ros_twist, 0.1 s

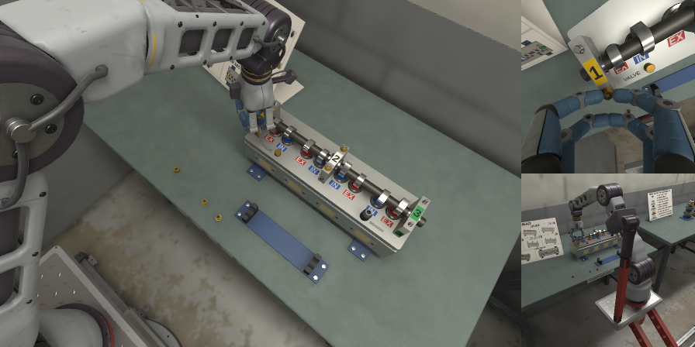R 852 38 1057, -9 5 -99, -47 -88 0, 10, tips 18 -13 131, 18 13 131, -18 5 129, -18 -5 129. Base. Camera 558 -249 1639, 32 28 -91, 65 -76 -1

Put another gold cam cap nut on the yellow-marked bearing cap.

twist: {linear: {x: 0.035, y: 0.026, z: -0.001}, angular: {x: 0.05, y: -0.04, z: -2.14}}
gripper: {position: 0.000}
thumb: {thumb_x: 0.000, thumb_y: 0.000, thumb_z: 0.000}
index: {index_x: 0.000, index_y: 0.000, index_z: 0.000}
middle: {middle_x: 0.000, middle_y: 0.000, middle_z: 0.000}
ring: {ring_x: 0.000, ring_y: 0.000, ring_z: 0.000}
cmd_vel: {linear: {x: 0.000, y: 0.000}, angular: {z: 0.00}}
